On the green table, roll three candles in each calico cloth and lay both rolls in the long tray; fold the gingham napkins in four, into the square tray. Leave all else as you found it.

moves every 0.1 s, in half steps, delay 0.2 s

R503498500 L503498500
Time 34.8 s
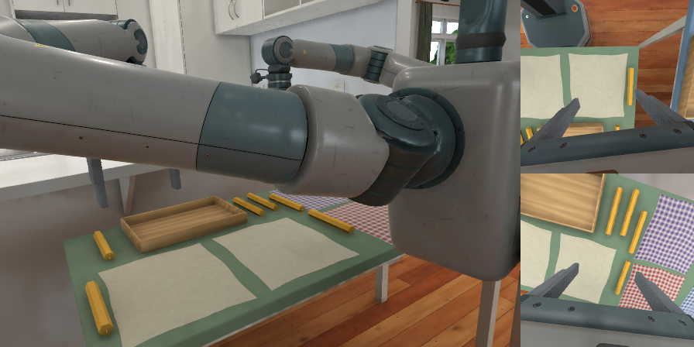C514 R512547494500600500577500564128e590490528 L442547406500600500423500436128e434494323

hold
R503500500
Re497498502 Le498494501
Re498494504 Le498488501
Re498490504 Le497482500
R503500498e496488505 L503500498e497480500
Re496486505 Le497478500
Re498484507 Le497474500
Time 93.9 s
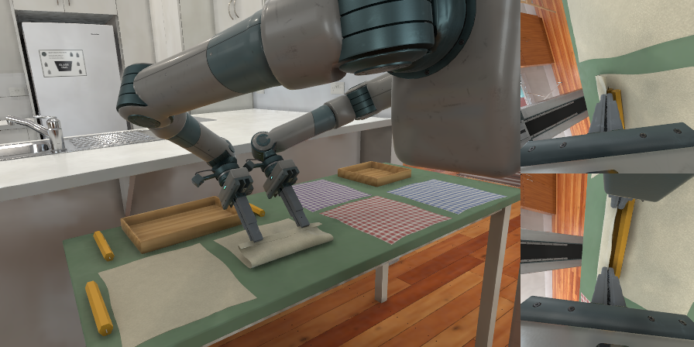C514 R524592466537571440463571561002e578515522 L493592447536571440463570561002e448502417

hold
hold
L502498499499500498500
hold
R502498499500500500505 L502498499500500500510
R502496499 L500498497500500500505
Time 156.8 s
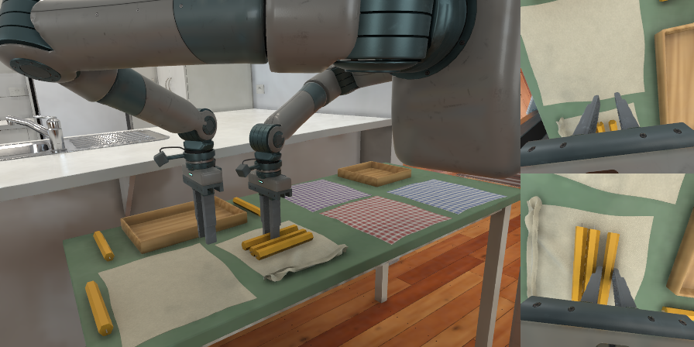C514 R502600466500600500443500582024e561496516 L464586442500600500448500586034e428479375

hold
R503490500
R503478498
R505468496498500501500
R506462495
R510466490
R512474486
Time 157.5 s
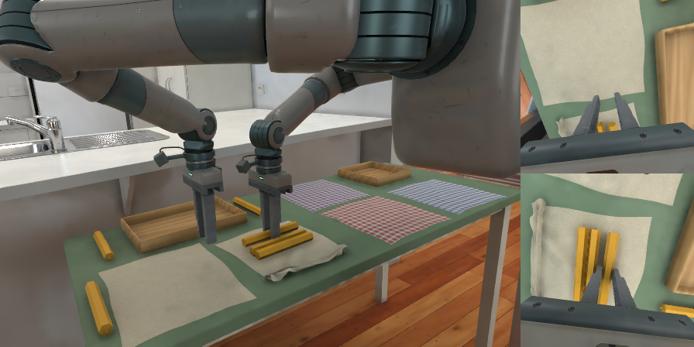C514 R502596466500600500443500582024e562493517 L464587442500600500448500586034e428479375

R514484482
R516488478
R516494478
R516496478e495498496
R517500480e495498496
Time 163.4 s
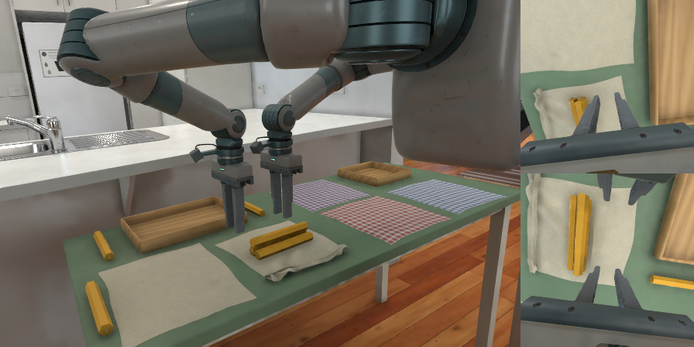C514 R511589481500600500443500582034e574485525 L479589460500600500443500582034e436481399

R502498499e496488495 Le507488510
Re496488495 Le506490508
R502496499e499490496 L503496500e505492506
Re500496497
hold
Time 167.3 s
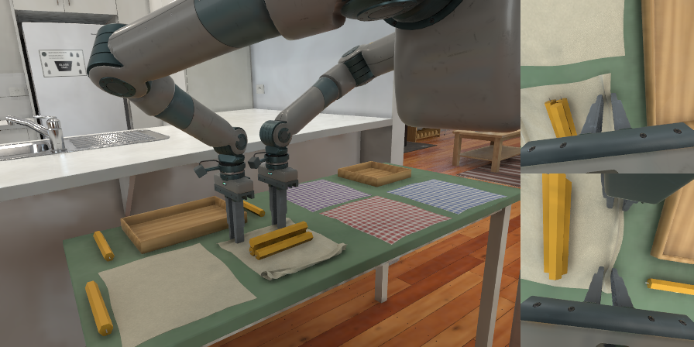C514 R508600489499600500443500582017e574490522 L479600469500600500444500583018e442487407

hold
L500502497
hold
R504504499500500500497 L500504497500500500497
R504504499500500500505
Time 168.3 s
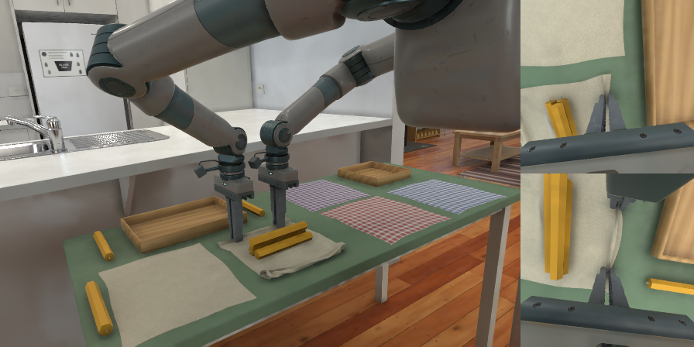C514 R508600489499600500443500582004e574490522 L479600469500600501444499583002e442487407

R503506500
R503506500500500500490 L502504499500500500495
R503504500
hold
hold
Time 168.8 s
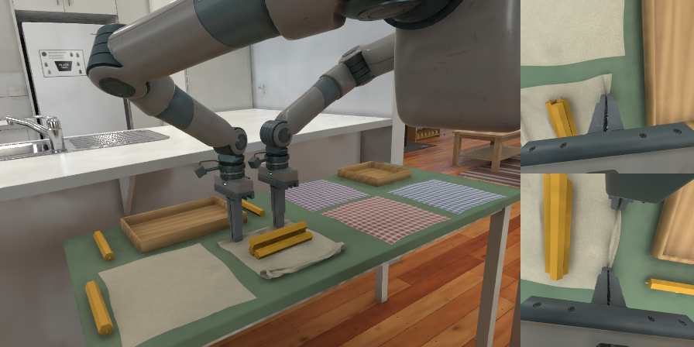C514 R508600489499600500443500582002e574490522 L479600469500600501444499583002e442487407

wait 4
R506496495 L502494493
R510486493503500500500 L506484491501500502500
R513474488505500504500 L509472486504500505500
R514462485508500504500 L511460482506500505500
R517458482509500506500 L513456478508500507500
R517458482509500506500 L513458478508500507500
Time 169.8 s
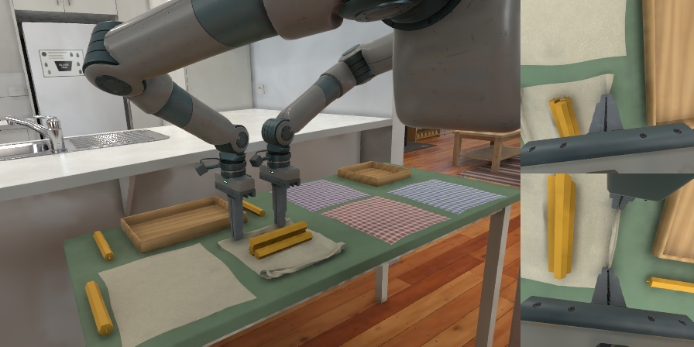C514 R509598488498600502443498582002e575489523 L480598467499600502444498583002e441486406

R517460482510500507500 L513460480509500508500
R514462482512500506500 L513462480510500507500
R516462481513500508500 L514464479512500509500
R516466478513500508500 L515466476513500510500
R519470476514500509500 L518468474513500510500
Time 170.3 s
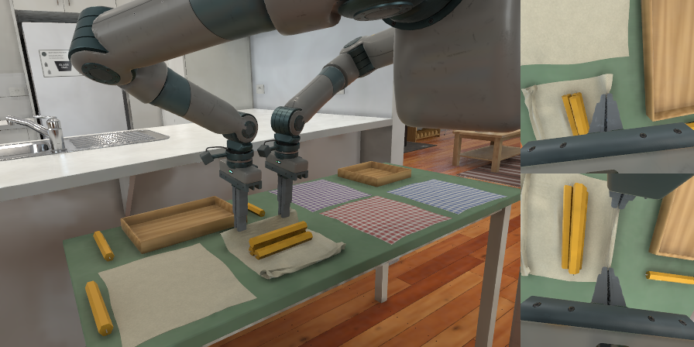C514 R512589484493599510444488582002e575483525 L482589463493599510444488582002e438480401

R519472476514502509500e486486495 L518472474514500509500
R521474474514502509500 L520474473514500509500e495500486
R521476472516500511500 L520478470516500511500e493500488
R523480468517500510500 L520482467517500512500e497510490
R526488465518500511500 L524488465518500514500
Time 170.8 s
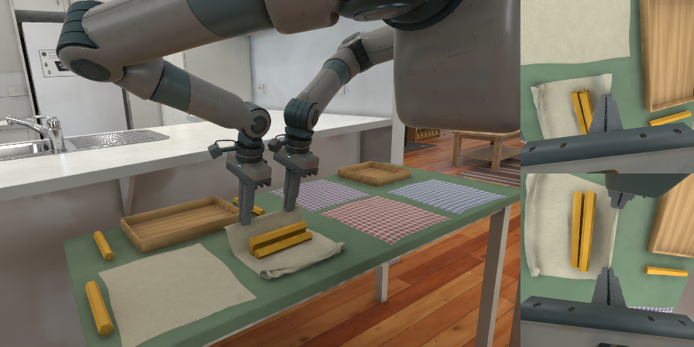C514 R516584478486597520445476580002e573480524 L486583458487597520445476580002e436479397

R530496463522500513500 L526496461519500516500
R532504459525500516500 L528504457523500518500
R531510457526500515500 L529510456523498518500
R530516460525502516500 L529514458523498518500
R525518466522502513500 L524518465521498514500
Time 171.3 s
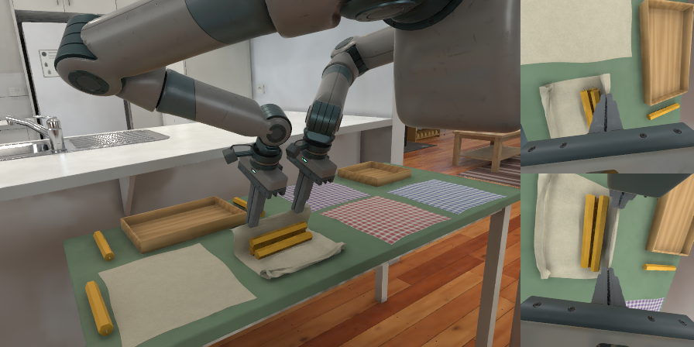C514 R521583471476591534448459575002e567486519 L491583450477591534449459575002e436488395

R522520473518500511500 L520520473517500512500
R519520478513500508500 L516520478513500510500
R515520484510500507500 L514520482512500509500e514554489
R512522486509500506500 L511522484508500507500e512554479
R510520490 L509520488506500505500e508550474
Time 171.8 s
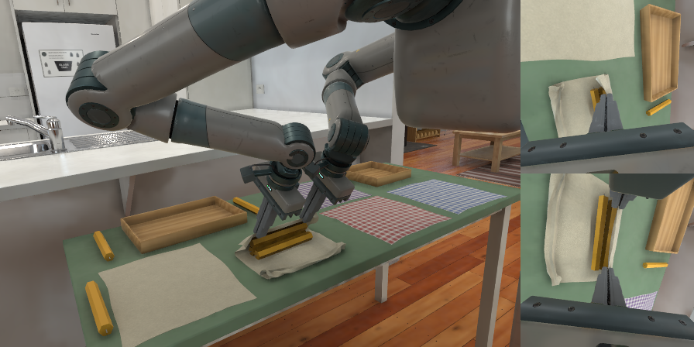C514 R525587465469584544452446569002e560497511 L495587445470584545452446569002e440500394

R508520491 L506520491
R506518495 L504520492
R506516498 L504518495
R504512499 L502512499
R504508499 L502508499
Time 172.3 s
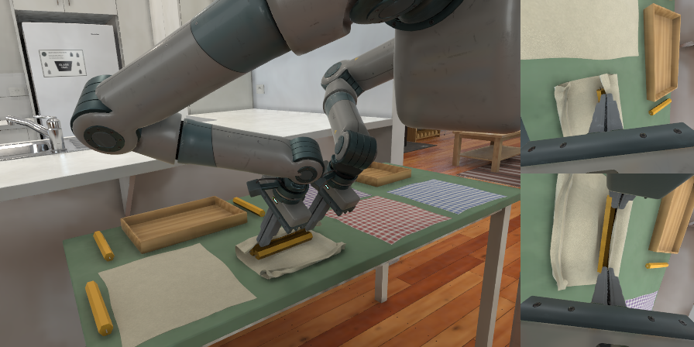C514 R526591463468582547453443568002e559502508 L496591443468582547454443568002e441508390

hold
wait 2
L502500496
R503498498501502502500
L504500495
R505498496503502500510 L504500495498500501510
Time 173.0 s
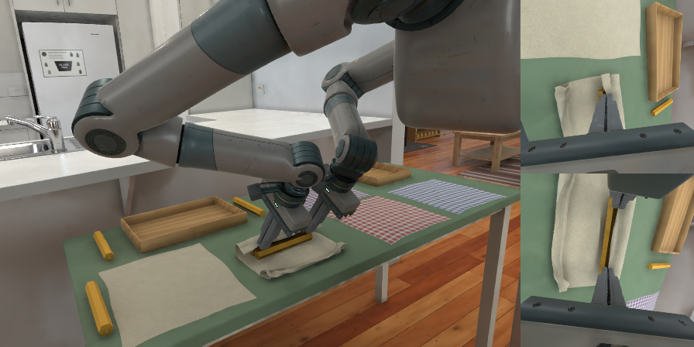C514 R526592463467582547453443568002e560503508 L496592443468582547454443568002e441509390

R501498502502502499507e494492499 L502498499500500503508
R498494504500500500510 L499496506501500502508
R496490508 L497492510
R496488508500500500505 L497488510500500500504
R498486504496500498500 L499484506496500498500
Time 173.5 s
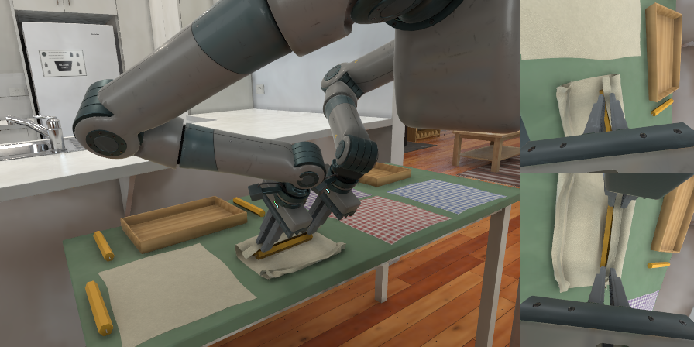C514 R526592463468582548454443568020e559503507 L496592442467582547454443568020e442509390

R502484499492500496500 L502482499491500494503
R505482496486500491500 L504480495484500489500
R508480494479500486505 L507480492479500486503
R507482492475500484500 L507482492475500484500
R507486492474500482503 L506486495474500482503
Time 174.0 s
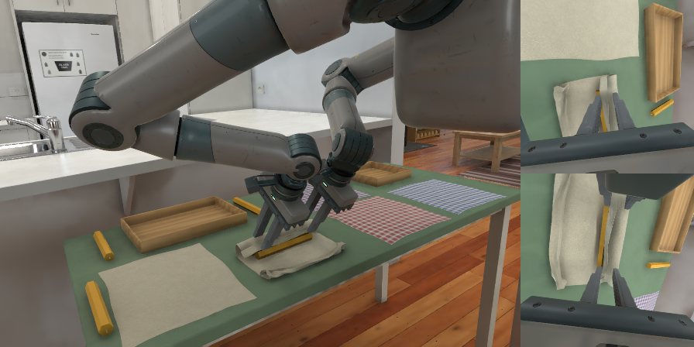C514 R526589464471585543452448571030e561497511 L496589443470586543452448571030e439503390

R504490495471500482500 L505490496471500482500
R503494498470500480504 L503494498470498480504
R502496499466500478500 L503496498468498477500e491442514
R502498499465500476500 L503498500466500475500
R500498500466500478500e534468529 L503498500466500475500
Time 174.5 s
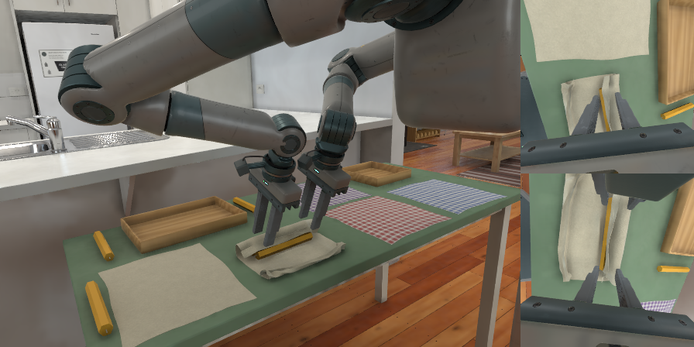C514 R527587463483595526446469579037e568490519 L496587442482595524446470579037e437493392

R500498500467500480503 L504498502469500478503
R500498500474500485500 L501496502474500482500
R500498500480500487500 L501496502480500487500
hold
R502498499495500496500
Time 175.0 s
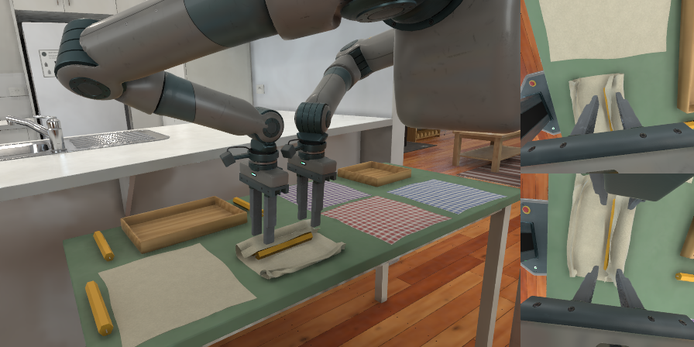C514 R526587463498600504444495583040e574486523 L496587442497600503444496583040e436485395

hold
hold
hold
R502500499505500504500 L502500499504500502500
R502502499510500507500 L502502499509500506500
R502504499517500512500 L503504498517500512500
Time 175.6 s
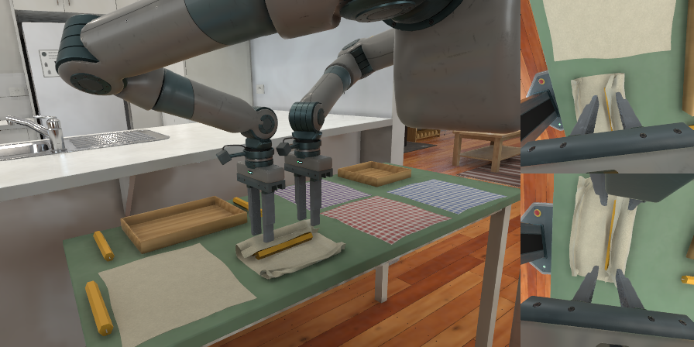C514 R526587463500600500444500583040e574485523 L496587443499600500444500583040e436485395

R502504499523500518500 L503506498525500516500
R502506499530500520500 L503508498531500522500
R503508498532500523500 L503508500534500522500
R502510496534500525500e461536464 L504510499535500524500
R500510497532500523500e461536464 L503510500534498522500
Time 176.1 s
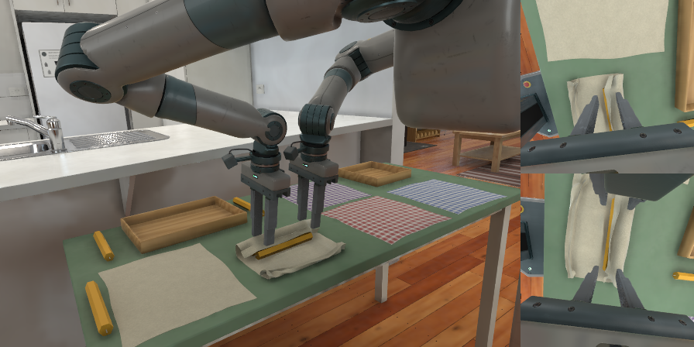C514 R526589463490598515444482581040e570489520 L496589442489598514445482581040e436491393

R500510497527500520500e465532466 L504508502528500517500
R500508497521500514500 L504508499521500512500
R502508499 L504508499513500508500
R503508498 L505508496
R505510496 L505508496
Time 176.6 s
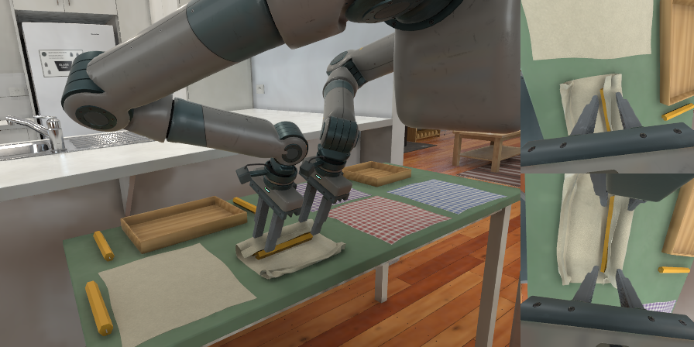C514 R526591463477592532448460576040e564494515 L497591442478592532448461576040e438499392

R506508495 L506508495
R507508492 L507508492
R507508492 L508508491
R507508490 L507508490
R509508488 L509508488
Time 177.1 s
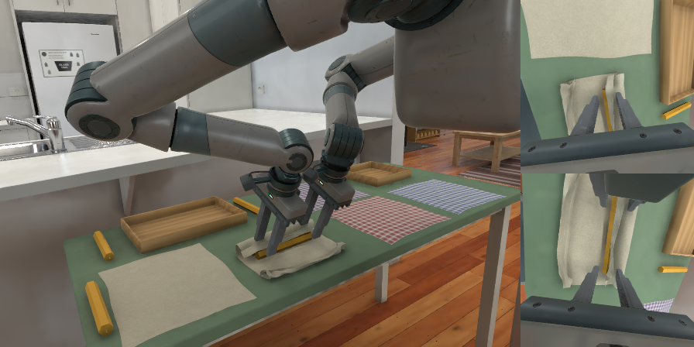C514 R527593462476591535449458575040e563498513 L497593441476591535448458575040e439503391

R510508487 L509508488
R510508487 L510506487
R510506487 L510506487
R511504484 L512504486
R511504484 L512504486e504506502
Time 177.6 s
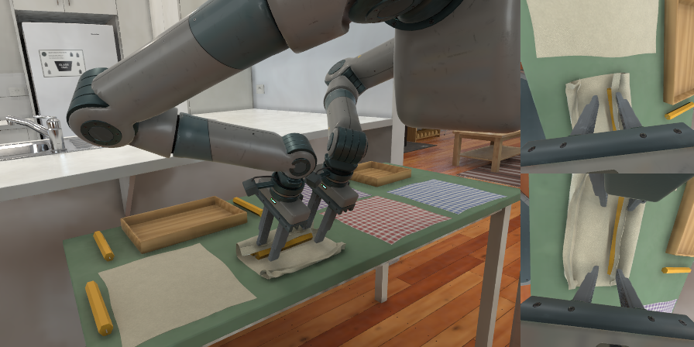C514 R528595459476591535449458575040e562501511 L499595439476591535448458575040e440506390

R512504483 L512504483e504506502
R514504485 L512504483
R514502485 L512502483
R514496482495500496500 L514494482495500496500
R516488481488500491497 L516488481488500491497
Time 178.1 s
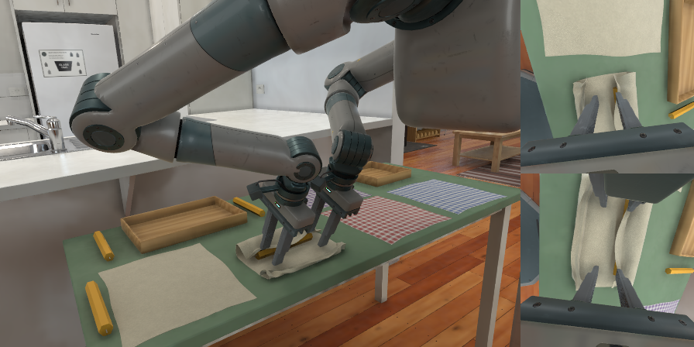C514 R530596456476591535449458575040e562503509 L501596436476591535448458575040e441508390

R516480481479500486500 L516480481479500486500
R517474480471500482497 L514474479471500482497
R516474478467500480500e529456538 L516474478467500480500
R518478477466500478496e529458536 L519476478466500478495
R516484475468500481500 L519484476469500478500
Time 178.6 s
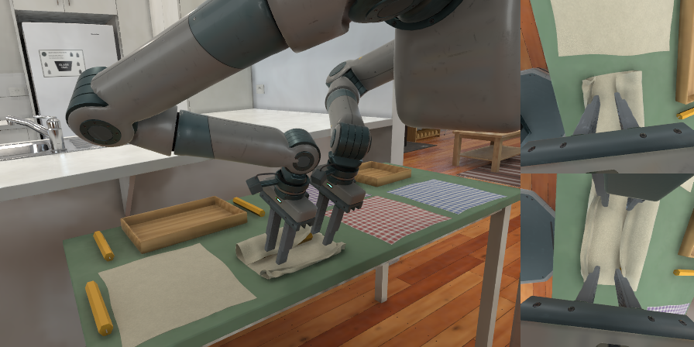C514 R533593453484596524446471579034e565499514 L504593432484596524446471579034e439501391

R516492475471500482496 L519490476472500479497
R515496476476500485500 L518498477477500482500
R513500480480500487500 L514500482482500486500
L510500487
hold
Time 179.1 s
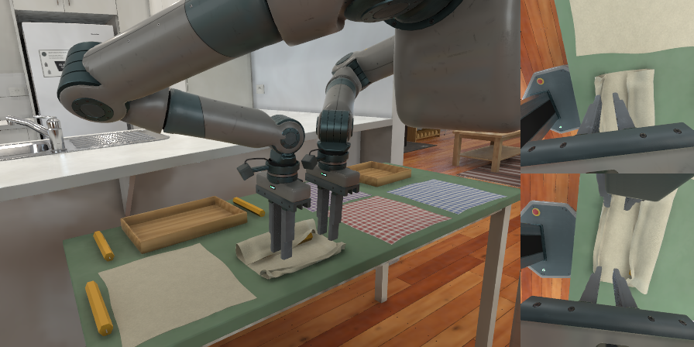C514 R536591448496600505444494582026e569495518 L507591428497600505443494582026e437495392

hold
hold
hold
R505508496 L500508500498500501500
R506518495500500500503 L500518500498500501503e504504509
R508528494 L501528502
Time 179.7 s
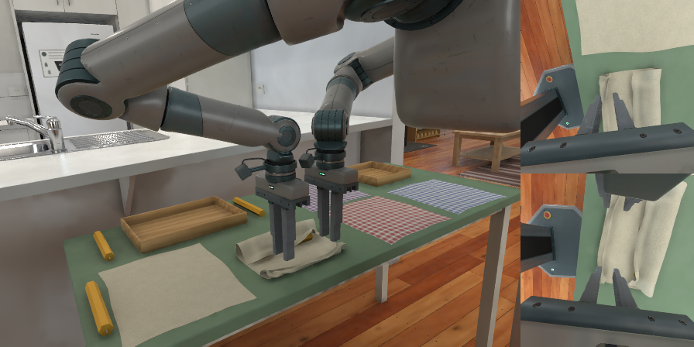C514 R537591447499600500444500583026e571495519 L508591426500600500443500582026e437494392

R506530495 L501530502
R505526496 L500526500
R503520498502500499500 L500520500
R502516499 L502516499
R502514499 L502512499
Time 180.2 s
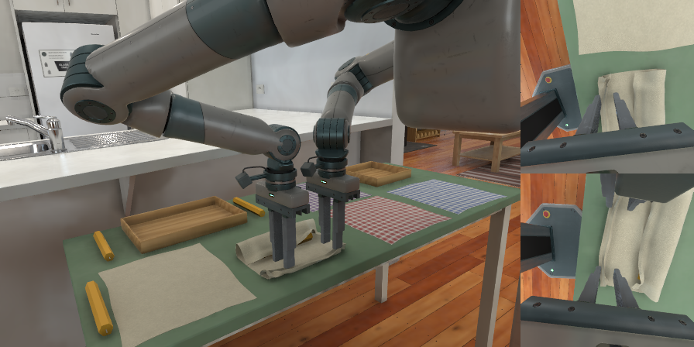C514 R538597446500600500444500583029e571499518 L507597427500600500443500582029e438497392

R502510499 L502510499
R502508499 L503508500
R503506500 L503506500
R504506499
hold
